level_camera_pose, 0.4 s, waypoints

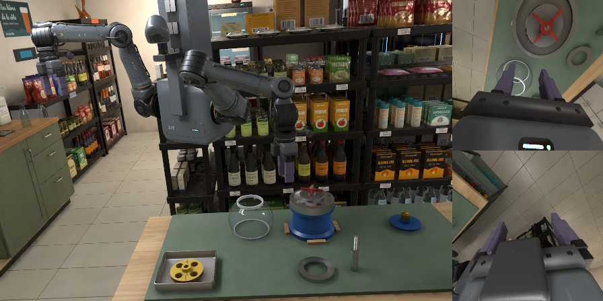R -689 207 1390, 0 100 0, -85 0 52, 94. L 164 490 1079, 0 100 0, 19 0 -98, 50. Base. Camera 716, -2 34 94, 100 7 0
R328552597500600500415500552094 L541623520500600500519500402050 B500500500

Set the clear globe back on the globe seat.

R328552598 L520634522500600500519500402048
